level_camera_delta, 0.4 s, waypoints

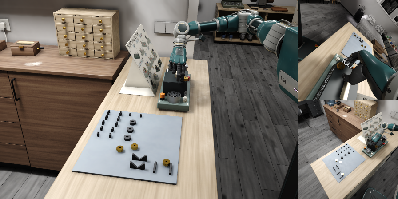R 159 559 1221, -1 100 -1, -13 -1 -99, 32, tips 15 24 124, 24 71 125, 6 69 125, -10 40 66, -21 39 59. Base. Camera 695, 1 49 87, 100 -2 0

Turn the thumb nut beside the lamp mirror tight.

R543500480500500501499t500500500i500498500m500502500r500500499l500500500 B500500500
